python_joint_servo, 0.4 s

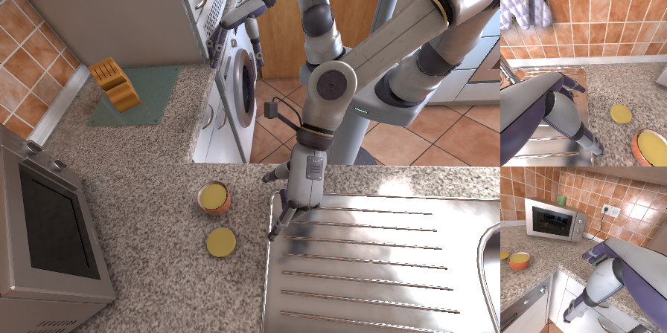R joints -33 1 135 -89 53 134, 467 -166 201, 42 14 -90, 74 -62 25, 106, tips 16 -12 136, 28 115 137, 6 116 138, -18 116 134. L joints -17 35 91 -76 37 129, 702 145 131, 40 -37 -84, -64 -77 4, 71, tips 17 12 136, 28 -114 137, 5 -37 99, -11 -31 88. Camera 826 296 601, -30 -45 -84, -67 73 -15
right.servo_j([-0.577, 0.016, 2.357, -1.557, 0.918, 2.340])
right.gripper.move(0.106)
right.move_thumb(0.016, -0.012, 0.136)
right.move_index(0.028, 0.115, 0.137)
right.move_middle(0.006, 0.116, 0.138)
right.move_ring(-0.018, 0.116, 0.134)
left.servo_j([-0.300, 0.619, 1.593, -1.325, 0.643, 2.249])
left.gripper.move(0.071)
left.move_thumb(0.017, 0.012, 0.136)
left.move_index(0.028, -0.114, 0.137)
left.move_middle(0.005, -0.037, 0.099)
left.move_ring(-0.011, -0.031, 0.088)

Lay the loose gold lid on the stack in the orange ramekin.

right.servo_j([-0.576, 0.016, 2.356, -1.556, 0.916, 2.338])
left.servo_j([-0.279, 0.881, 1.217, -1.137, 0.609, 1.995])
left.move_ring(-0.011, -0.031, 0.089)
